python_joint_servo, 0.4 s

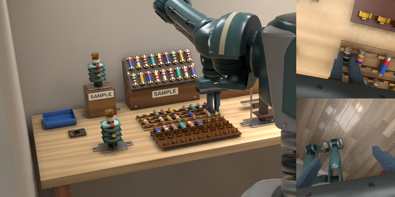R joints -6 118 27 128 124 -87 46, 306 -294 289, 0 0 -100, 0 -100 0, 110. L joints -63 127 22 84 118 -49 55, 459 448 19, -1 0 -100, -71 71 0, 12. Torso joints 374. Base. Camera -1017 -179 648, 81 48 -34, 49 -87 -7
right.servo_j([-0.110, 2.063, 0.476, 2.237, 2.163, -1.519, 0.798])
right.gripper.move(0.110)
left.servo_j([-1.104, 2.217, 0.377, 1.462, 2.056, -0.849, 0.963])
left.gripper.move(0.012)
torso.move(0.374)
base.move(0.000, 0.000, 0.000)

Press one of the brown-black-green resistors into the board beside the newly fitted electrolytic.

right.servo_j([-0.108, 2.062, 0.476, 2.238, 2.163, -1.520, 0.798])
left.servo_j([-1.067, 2.209, 0.367, 1.482, 2.049, -0.868, 0.970])
left.gripper.move(0.000)
